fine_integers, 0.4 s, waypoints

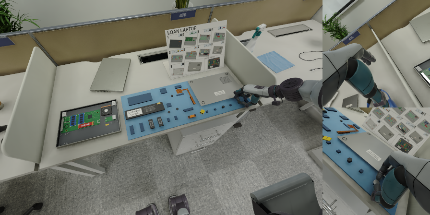R 484 -615 761, 1 13 -99, 95 31 5, 3, tips 24 42 133, 27 75 135, 9 54 81. L 641 580 1022, 0 0 -100, -100 0 0, 119, tips 21 13 152, 30 -130 154, 6 -130 154. Base. Head -17 58. Camera 179 -19 1434, 51 -15 -85, -29 -96 0
48435,-61510,76091,-17962,-24846,-1773,261,2404,4174,13292,2656,7521,13496,881,5429,8106,64140,58004,102168,22214,-22214,4,11900,2138,1349,15195,2995,-12957,15361,580,-13009,15449,0,0,0,-2896,10086

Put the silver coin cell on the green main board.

49228,-60182,77858,-18035,-24842,-1793,16,2419,4549,13170,2683,7214,13386,881,5529,7850,64161,57984,102178,22223,-22211,1,11900,2138,1349,15195,2994,-12957,15361,580,-13008,15449,2,-2,1,-2889,10086
